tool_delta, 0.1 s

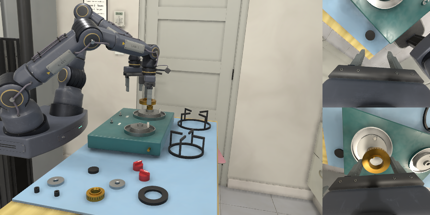R -51 261 1180, -1 100 -1, 18 -1 -98, 79. L -135 246 1373, 0 100 0, -86 0 -51, 67. Base. Camera 1274, 1 24 97, 100 -5 0

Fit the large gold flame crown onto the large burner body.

R513486508500501500490 L500500500
